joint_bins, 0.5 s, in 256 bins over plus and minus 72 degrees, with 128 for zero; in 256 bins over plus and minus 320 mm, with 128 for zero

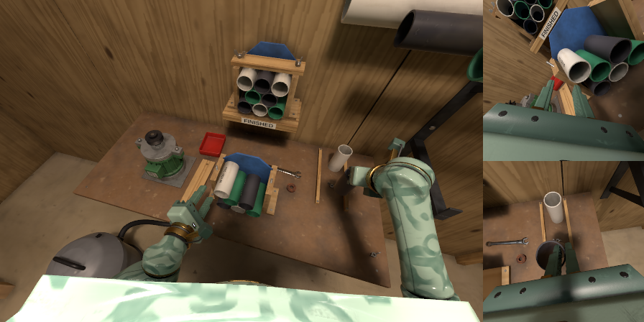R joints 1 18 0 124 39 -107 50, 435 -327 166, 55 -16 -82, -17 -98 8, 9. L joints -11 34 -46 121 -46 -46 24, 365 123 141, 93 -25 -28, -35 -34 -87, 36. Torso joints 416. Base. Head 3 54. Camera 114 4 663, 59 3 -81, 5 -100 0

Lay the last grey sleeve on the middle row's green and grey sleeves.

103 140 80 141 23 185 133 0 139 117 152 137 236 63 125 160 128 128 128 128 128 128
